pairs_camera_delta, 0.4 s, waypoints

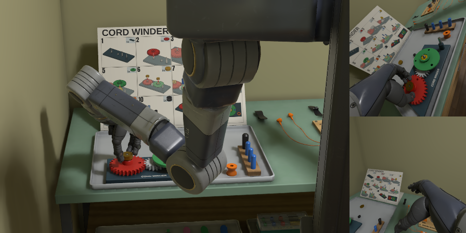R 365 -147 1362, -64 56 52, -2 -69 72, 96, tips 15 -12 123, 21 106 124, 4 106 125, -13 107 122, -28 104 102. L -117 88 1407, 1 92 39, -49 35 -80, 32, tips 15 -24 124, 24 -70 126, 7 -71 126, -10 -40 61, -22 -41 55. Base. Camera 1499, -1 -92 -40

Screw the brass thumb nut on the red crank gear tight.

R: position x=+1 y=+0 z=+0 rotation rx=+0.1 ry=+0.0 rz=+0.1 | L: position x=+2 y=+1 z=-1 rotation rx=-0.8 ry=-43.3 rz=-18.8 grip=+1 thumb thumb_x=+0 thumb_y=+1 thumb_z=+0 index index_x=+0 index_y=+0 index_z=+0 middle middle_x=+0 middle_y=+1 middle_z=+0 ring ring_x=+0 ring_y=+0 ring_z=+5 little little_x=+1 little_y=+2 little_z=+5 | base forward=-1 left=-1 turn_left=+0.0
